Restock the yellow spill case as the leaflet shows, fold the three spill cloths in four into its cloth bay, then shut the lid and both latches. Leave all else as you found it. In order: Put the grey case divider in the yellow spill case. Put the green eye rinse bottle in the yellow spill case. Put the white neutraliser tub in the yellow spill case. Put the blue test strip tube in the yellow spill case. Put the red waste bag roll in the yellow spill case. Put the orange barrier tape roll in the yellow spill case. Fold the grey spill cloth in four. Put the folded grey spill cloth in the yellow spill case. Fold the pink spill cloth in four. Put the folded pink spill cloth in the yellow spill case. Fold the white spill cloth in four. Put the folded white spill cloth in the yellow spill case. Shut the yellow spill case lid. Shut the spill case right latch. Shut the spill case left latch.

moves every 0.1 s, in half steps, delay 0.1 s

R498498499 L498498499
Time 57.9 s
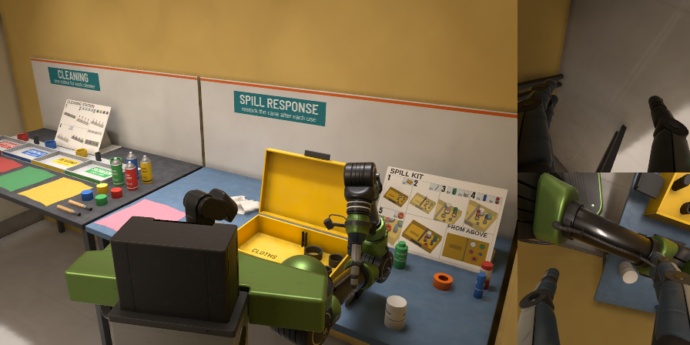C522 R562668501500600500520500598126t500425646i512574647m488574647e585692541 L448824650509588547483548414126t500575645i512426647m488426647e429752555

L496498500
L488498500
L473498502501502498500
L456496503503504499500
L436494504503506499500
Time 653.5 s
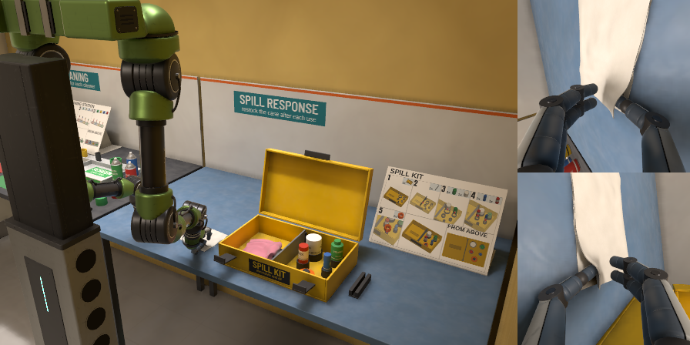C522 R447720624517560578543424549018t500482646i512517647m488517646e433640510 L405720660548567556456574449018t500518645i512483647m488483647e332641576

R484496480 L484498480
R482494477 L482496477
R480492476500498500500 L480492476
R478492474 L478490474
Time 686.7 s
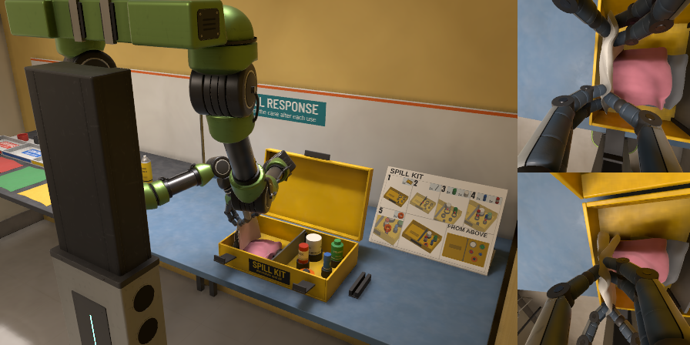C522 R496692626482598503583517446000t500492645i512507646m488508647e496630533 L483692607502594534583518447000t500509645i512495646m488493645e394642552

R538520474492500486500 L536520473490500486500
R538522474491500485500 L536524473489500484500
R535524475489500484500 L536526473489500484500
R534526476487500480500 L535528475488500481500
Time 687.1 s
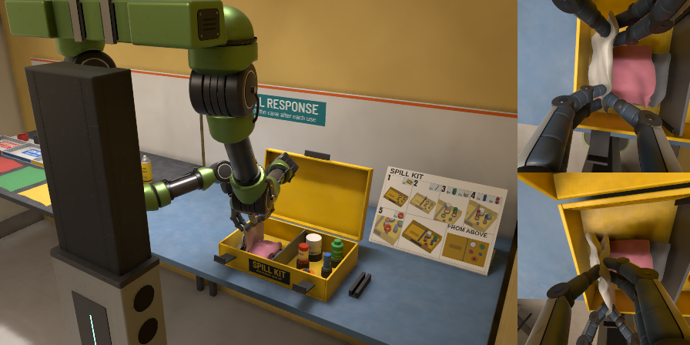C522 R502696623489599499584508446000t500492645i512507646m488508647e496631532 L489696603509595529584508446000t500509645i512495646m488493645e395642553

R534528476485500479500 L532530475488500478500
R533530478486500477500 L532530475486500477500
R530530479486500477500 L529532476484500476500
R527532479484500476500 L528532478484502476500
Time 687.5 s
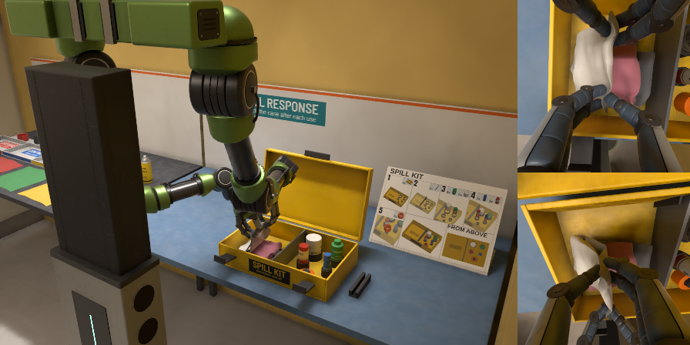C522 R508701619500600491584495446000t500492645i512507646m488508647e496630533 L495701600519596522584495446000t500509645i512495646m488493645e395642553

R526532481484500476500 L527532479484502476500
R526532481484500476500 L526532481484500476500
R525530483484500476500 L525532483484500476500
R524528484486500477500 L523532482484500476500
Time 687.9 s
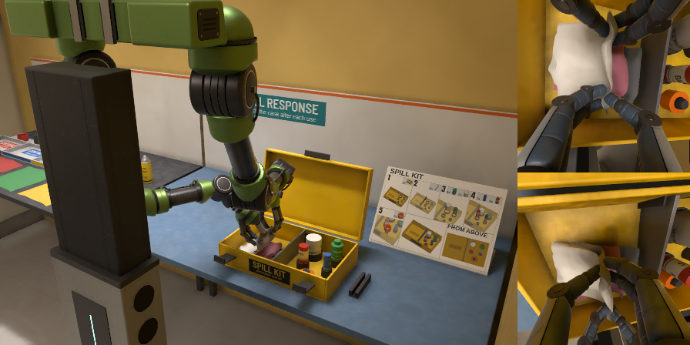C522 R512706616513598483582480447000t500492645i512507646m488509647e496629535 L499706597531594514582481447000t500509645i512495646m488493645e395642553

R521528485486500477500 L521530482484500476500
R519524486488500478500 L517526485488500478500
R515520488490500482500 L515522488488500481500
R511514490492500486500m500482491 L511516490492500486500
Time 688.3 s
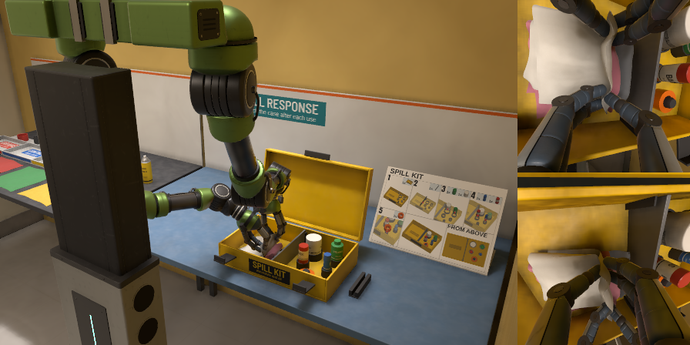C522 R516710614524594476579467449000t500492645i512507646m488509647e495628538 L503710594542590507579467448000t500509645i512495646m488493645e396642554

R507510493494500491500 L507512493493500489500
R503506495496500495500
R502502497
hold
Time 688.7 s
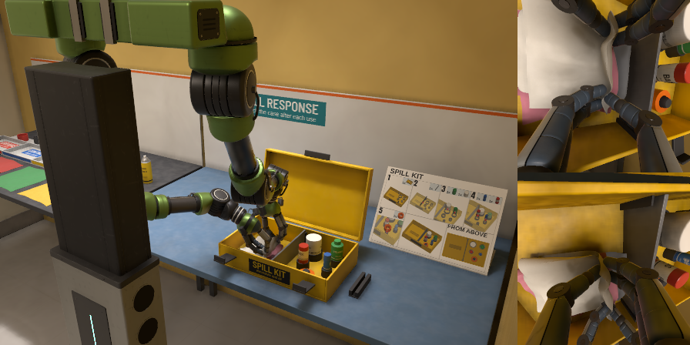C522 R517712613528592473578462450000t500492645i512507646m488509647e495627539 L504712594546589505578462450000t500509645i512495646m488493645e396642554

hold
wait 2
R497494501502500501500 L498496499502500501500
R494490501502500504500 L496492500502500504500
R491484504506500506500 L492484502505500508500
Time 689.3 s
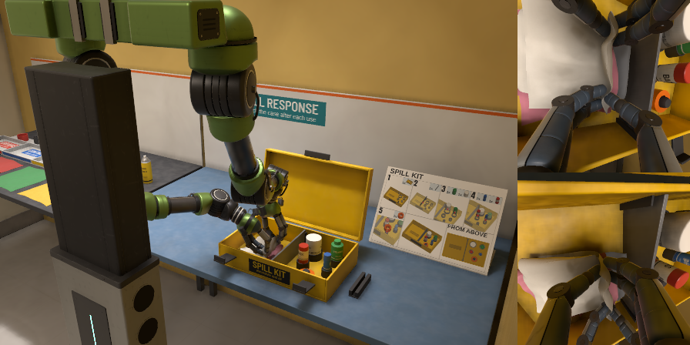C522 R517711613527593474578463449000t500492645i512507646m488509647e495627539 L504711594546589505578463449000t500509645i512495646m488493645e396642554

R488478504508500510500 L488476504507500511500
R485470509510500514500 L483470508509500515500
R481462512512500519500 L479462511513500517500
R480456513512500519500 L476458511513500520500
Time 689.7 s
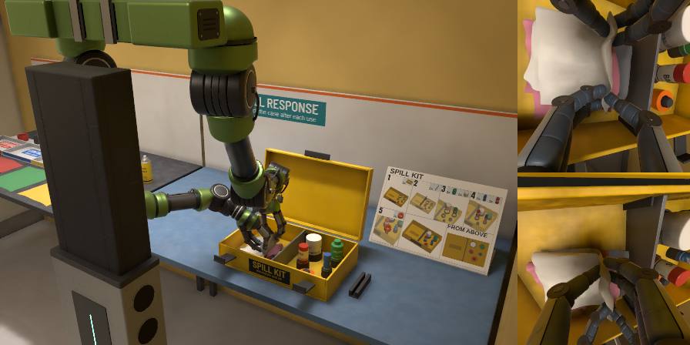C522 R514708615521595478580470448000t500492645i512507646m488509647e495629536 L502708595540591509580470448000t500509645i512495646m488493645e395642553

R477454514513500520500 L475454513513500520500
R475452513513500520500 L474452515513500520500
R474450515513500520500 L474450515513500520500
R474448515513500520500 L474450515513500520500
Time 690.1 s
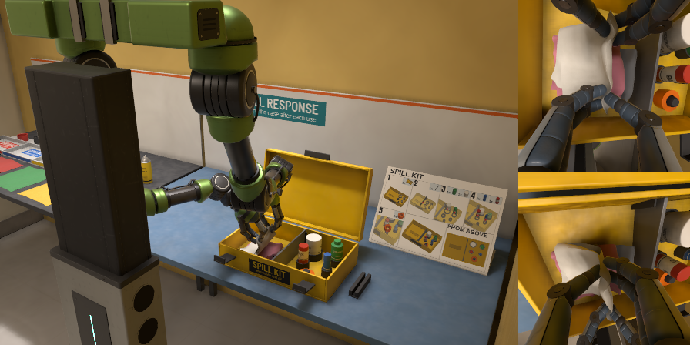C522 R511701617511598485583483447000t500492645i512507646m488508647e495630534 L498701598530594516582483446000t500509645i512495646m488493645e394642552

R473450516513500520500 L472450515513500520500
R470452517512502519500 L470452517512500519500
R469454519510502518500 L468454517512500519500
R468456520510500518500 L468456517511500516500
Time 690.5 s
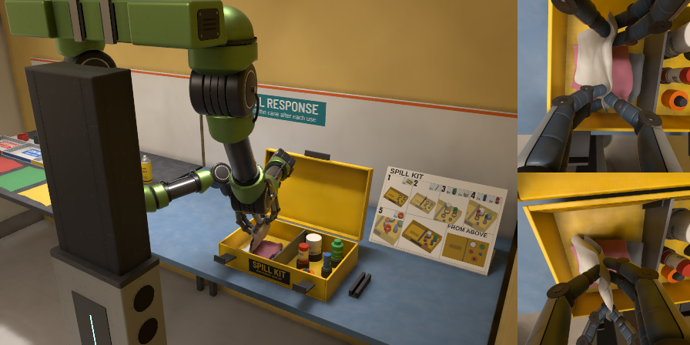C522 R506694620501600492584495445000t500492645i512507646m488508647e495631532 L493693601520596522584495445000t500509645i512495646m488493645e394642552

R468458520510500518500 L467458519511500516500
R467462519511500516500 L467462519511500516500
R467466519509500515500 L467468519509500515500
R467472519508500514500 L467474519509500515500
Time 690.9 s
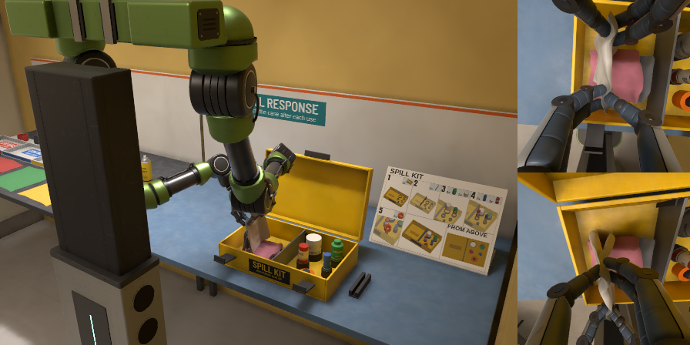C522 R501688623492600497584505446000t500492645i512507646m488508647e495631532 L488688604512595527584505445000t500509645i512495646m488493645e394642552

R467478519509500513500 L468478517509500513500
R469482519507500511500 L470484517507500511500
R473488516506500509500 L472488515506498509500
R478490512505500508500 L479492511505500508500
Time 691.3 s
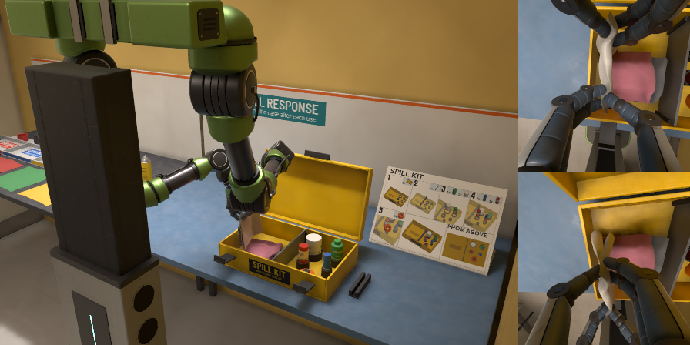C522 R496685626486599501583512446000t500492645i512507646m488508647e495630533 L483685607506595531583512446000t500509644i512495646m488493645e394642552

R485494509 L484494507
R491494504502500504500 L491496504502500504500
L496496500
hold
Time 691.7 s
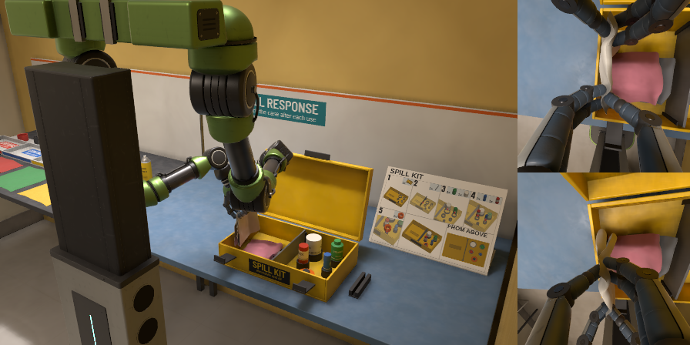C522 R494684628484599502583515446000t500492645i512507646m488508647e495630534 L481684608504595532583515446000t500509644i512495646m488493645e394642552

hold
hold
hold
hold
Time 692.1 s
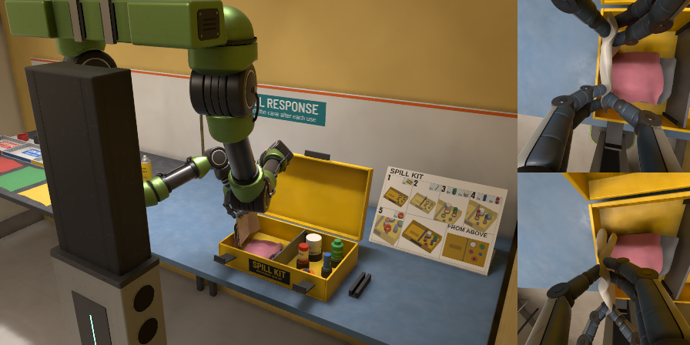C522 R494684628483599502583515446000t500492645i512507646m488508647e495630534 L481684608504595532583515446000t500509644i512495646m488493645e394642552

hold
hold
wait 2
R497502501502500501500 L496502500502500501500
R493504503 L493504500502500504500
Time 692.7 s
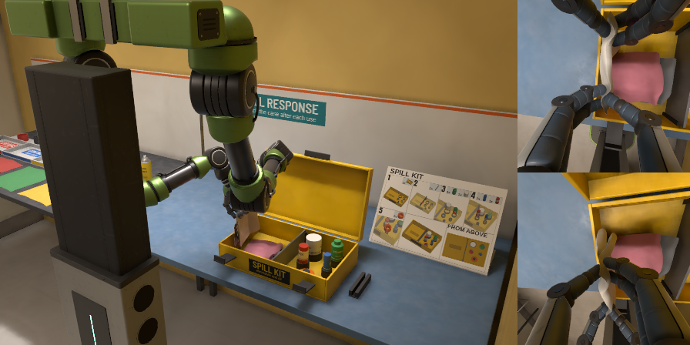C522 R494684628483599502583515446000t500492645i512507646m488508647e495630534 L481684608504594533583515446000t500509644i512495646m488493645e394642552

R490506505504500505500 L488508504504500505500
R487508506505500508500 L487510506503500507500
R491512504 L491514504504500505500
R497516501 L496516500
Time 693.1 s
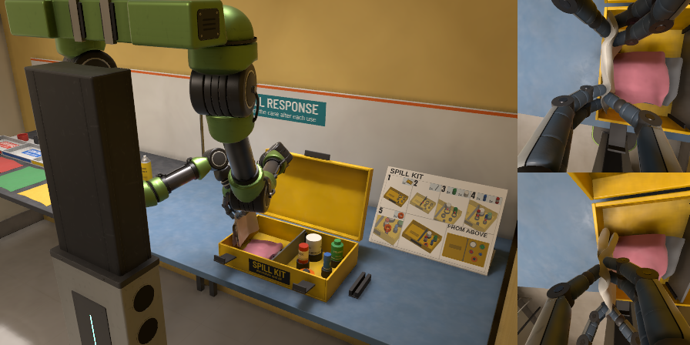C522 R493686629480598504582519447000t500492645i512507646m488508647e495630534 L480686609501594534582519447000t500509644i512495646m488493645e393642552

R505520496 L504520493
R510522492500500500500 L509522489500500500500
R517522487499500497500 L516524486498500496500
R521522485499500494500 L520522484496500495500
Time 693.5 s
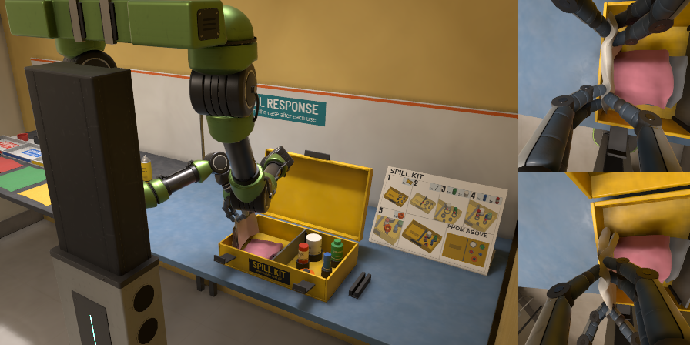C522 R494689628480598504583519447000t500492645i512507646m488508647e495630533 L481689609501594534582519447000t500509644i512495646m488493645e394642552

R526522481495502492500 L526522481495500492500
R527520479494502491500 L528520478495500492500
R531520477493500489500 L531520477493500489500
R531522477491500487500 L532522475491500487500
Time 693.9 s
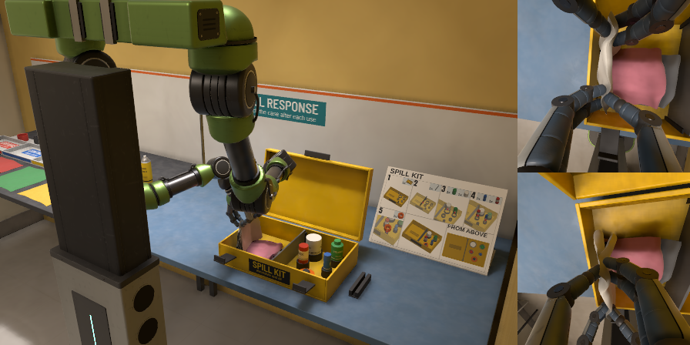C522 R498693625484599502583514446000t500492645i512507646m488508647e496631532 L485693606504595532583515446000t500509644i512495646m488493645e394642552

R534524476491500485500 L534524476491500485500
R534524476489500484500 L534526476489500484500
R534526476488500481500 L534526476488500481500
R534528476487500480500 L532528475487500480500
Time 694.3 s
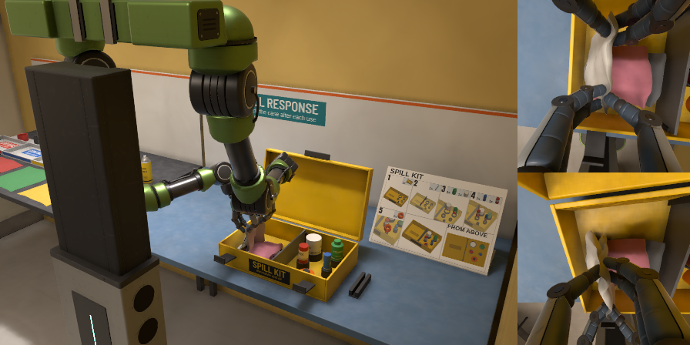C522 R504697622493600496584504445000t500492645i512507646m488508647e496631532 L491697602512596527584505446000t500509644i512495646m488493645e395642553

R533530478485500479500 L532530475486500477500
R531532477486500477500 L532532475484500476500
R530532479484500476500 L531534477484500473500
R530532479484500476500 L530532479484500473500
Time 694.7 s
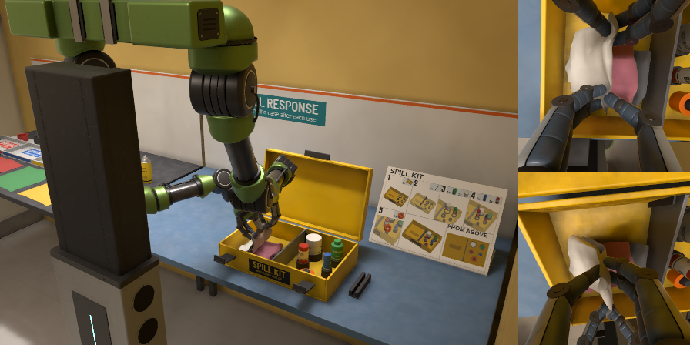C522 R509702618504599489583490446000t500492645i512507646m488508647e496630533 L496702599523595520584491446000t500509644i512495646m488493645e395642553

R529530480484500473500 L530532479484500473500
R529530480485500474500 L527532479483500475500
R526530481484500476500 L527530479484500476500
R525528483486500477500 L526528481484500476500
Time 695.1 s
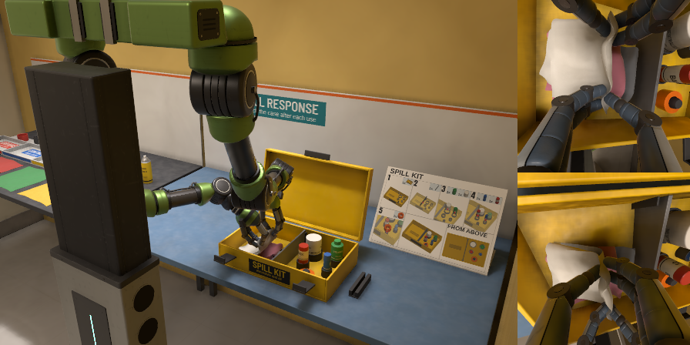C522 R514707615517597480581475447000t500492645i512507646m488508647e495629535 L501707596536593511581475447000t500509645i512495646m488493645e395642553

R522526483487500480500 L523526482486500477500
R522522483488500481500 L522524483487500480500
R519516486489500484500 L519520486490500482500
R515512488492500486500 L515514488492500486500
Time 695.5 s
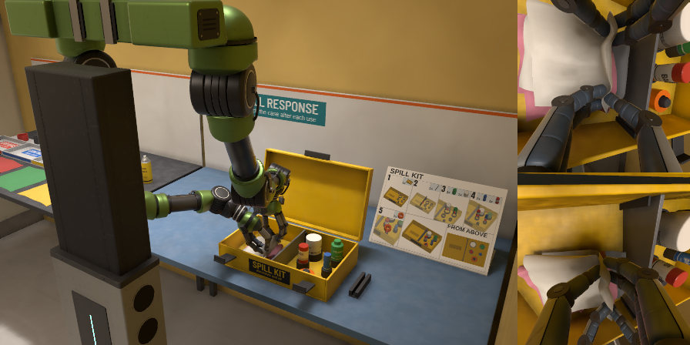C522 R518711612527593474578463449000t500492645i512508646m488508647e495628538 L505711593545589505578463450000t500509645i512495646m488493645e396642554

R510508492
hold
hold
hold
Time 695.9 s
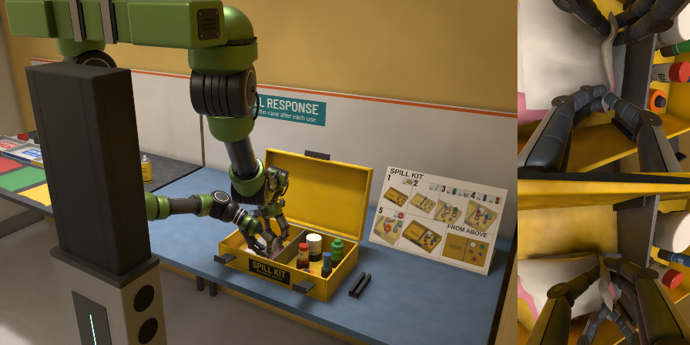C522 R519712612531591472576459450000t500492645i512508646m488508647e495627539 L506712592549587504577459450000t500509645i512495646m488493645e397642554

hold
hold
R498498499
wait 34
Rt500518490i500486493m500484492 Lt500483491i500514493m500512495
Rt500507495i500495497m500494496 Lt500493496i500504497m500503498
Rt500494500i500507500m500506499 Lt500506500i500491500m500492501
Rt500488501i500511501m500511500 Lt500512501i500485500m500487501
Rt500486502i500512501m500512501 Lt500514502i500484501m500486502
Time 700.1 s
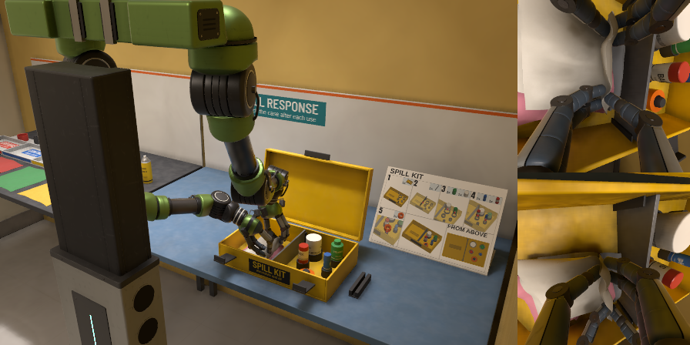C522 R519712612531591472576459450003t500490644i512510646m488510646e495627539 L506712592549587503577459450002t500510644i512492646m488490646e397642554

Rt500490501m500508501 Lt500509501i500490501m500491501
Rt500497500i500503500m500503500 Lt500503500m500497500
hold
hold
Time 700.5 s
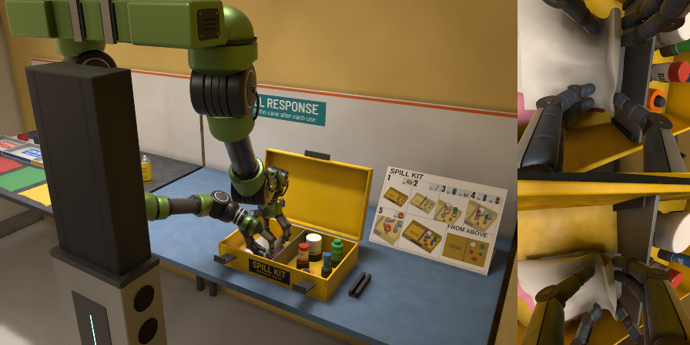C522 R519712612531591472576459450023t500479645i512520647m488520647e495627539 L506712592549587503577459450024t500521645i512480647m488480647e397642554

hold
R498494499 L498494499
R496488500 L496490500
R492480502 L492482502
R489474503 L489476503
R488470504 L488470504
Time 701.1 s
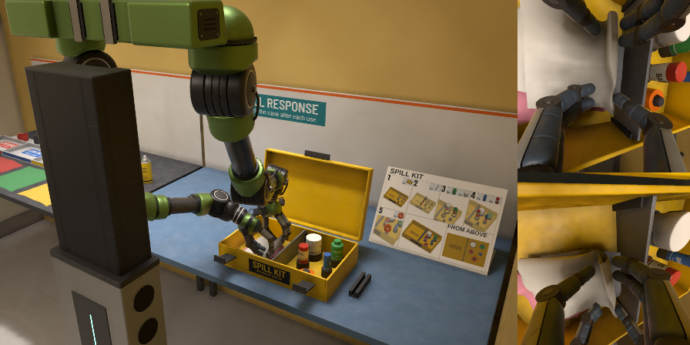C522 R518710612530591472576459450023t500479645i512520647m488520647e494628538 L505710593549587504577459450024t500521645i512480647m488480647e396642554

R488468504 L488468504
R490464505502500501500 L485464505502500501500
R492460505504500505500 L481460504504500505500
R498450503509498508500 L476452504508500510500
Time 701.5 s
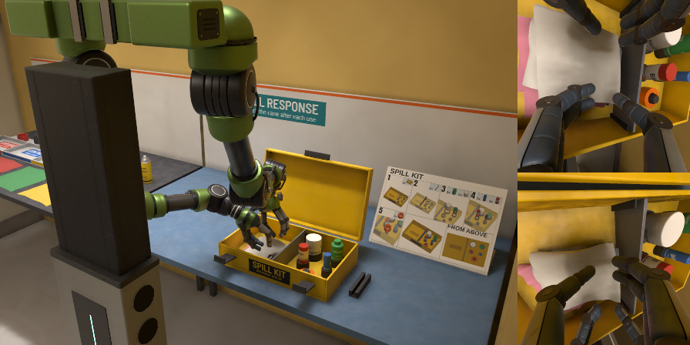C522 R517705613530591473577460450023t500479645i512520647m488520647e494628537 L503705594548587504577460450024t500521645i512480647m488480647e393642552

R502442501513498513500 L471446501513500513500
R504436500515498514500 L468442499515498514500
R504434498516498515500 L466438498516498515500
R504434500518498516500 L465438499517498518500
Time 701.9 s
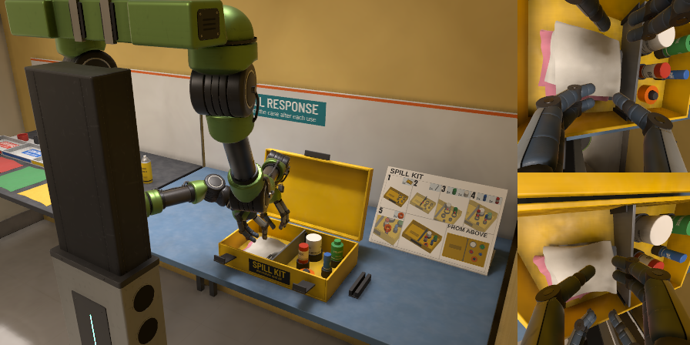C522 R517696614524595480580469448023t500479645i512520647m488520647e494631533 L498696594542590510579469448024t500521645i512480647m488480647e389642549

R503436499518498516500 L467440500517498518500
R504444500515498514500 L469448500514498516500
R504454498512498510500 L477458499511498512500
R503470499 L484472499
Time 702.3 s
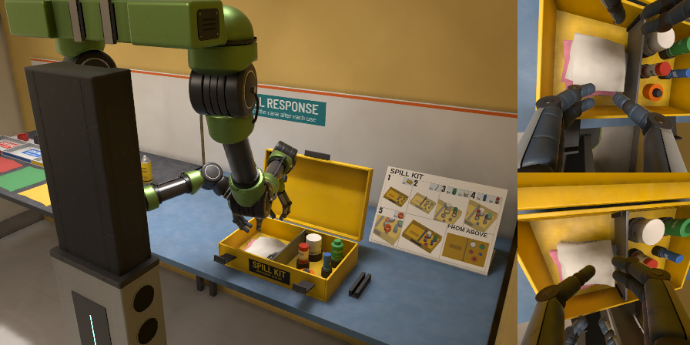C522 R517687614516598489582480447023t500479645i512520647m488520647e495632529 L494688594534592518582480447024t500521645i512480647m488480647e387642548

hold
hold
hold
hold
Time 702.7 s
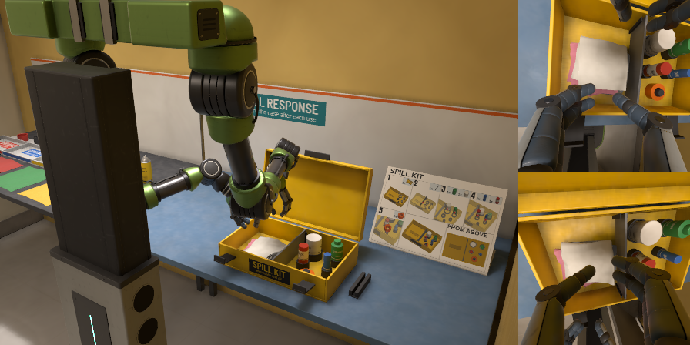C522 R518685614515598491583482447023t500479645i512520647m488520647e496633529 L493686595533592519583482446024t500521645i512480647m488480647e386642548

hold
R503498492500498500500t500492500i500508500m500508500 L501496498504502500500t500508500i500492500m500491500
R507498485501496498500t500484500i500516500m500516500 L502492501510506499500
R514496474502490494500 L502486504517512499500
R523494463505482489500 L503480507523516498500
R531492451505476484500 L504474512531520496500m500499500
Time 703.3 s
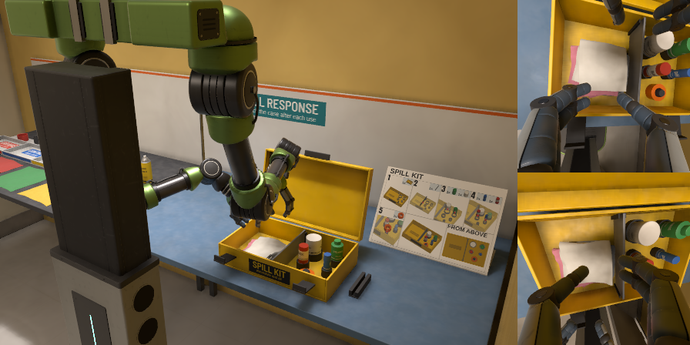C522 R519685612517598492584481449050t500466646i512533647m488533647e495634526 L493685595534591523580485443039t500529645i512473647m488472647e386642547

R538490444506472483500 L505470515536524495500
R542490437505470482500 L505468515541526495500
R545490436506468480500 L507466516543528496500
R546490434506468480500 L508466517543528496500
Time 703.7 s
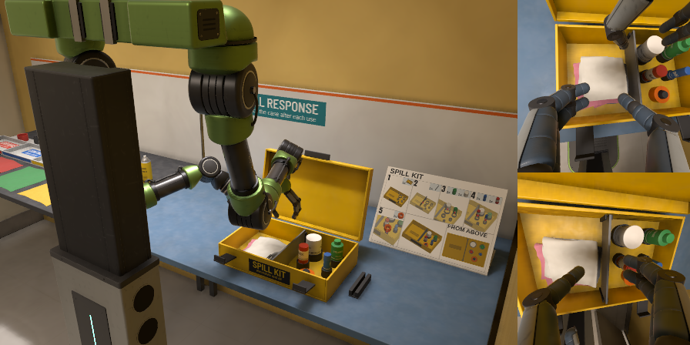C522 R525683604526596498589475461055t500464645i512536647m488535647e494637518 L494681598540585535572495431040t500529645i512472647m488472647e384642547

R544490433506468480500 L508466517543530496500
R543492435506468480500 L508466517542530498500
R543492435506468480500 L508466517542530498500
R545492436506468480500 L510466518542530498500
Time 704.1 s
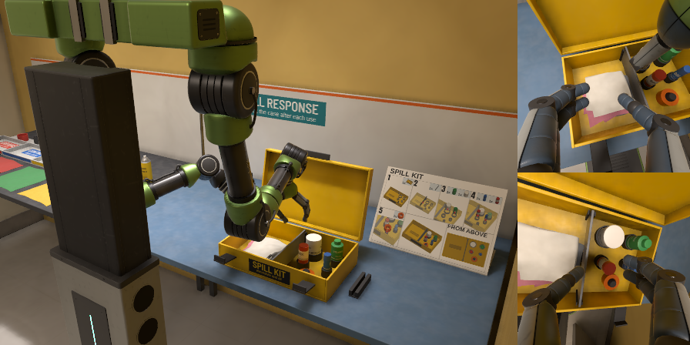C522 R533682595536593507591467476055t500464645i512536647m488535647e492640508 L496675601547575547561511421040t500529645i512472647m488472647e384642546

R546494434506468480500 L511464516542530498500
R546496434506468480500 L511464516542530498500
R546498434506468480500 L513464517542530498500
R548500436506470480500 L513464517542530498500
